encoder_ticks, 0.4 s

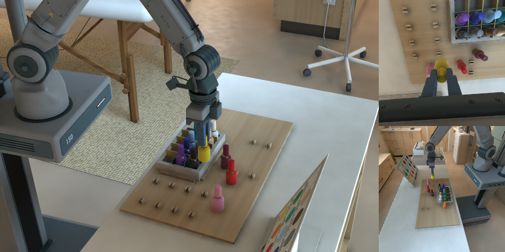R joints -12 33 -17 110 14 39 -8, 541 -13 194, 1 0 -100, 10 100 0, 16. Torso joints 532. Base. Camera 897 -1148 1043, -27 78 -56, 95 31 -3
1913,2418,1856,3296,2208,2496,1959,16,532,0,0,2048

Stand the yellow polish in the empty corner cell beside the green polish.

1743,2359,1860,3394,2194,2456,2130,0,532,0,0,2048
